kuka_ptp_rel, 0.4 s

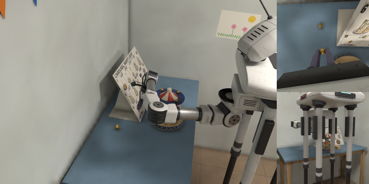R joints -26 95 89 108 103 90 -94, 731 -212 984, 30 6 -95, 21 -98 1, 19. Torso joints 684. Base. Camera 462 1148 1912, 17 -84 -51, -98 -21 3

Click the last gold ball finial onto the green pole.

PTP_REL {A1 8.55, A2 3.20, A3 -3.35, A4 1.84, A5 -4.87, A6 5.48, A7 -10.70}
GRIP(0.2)
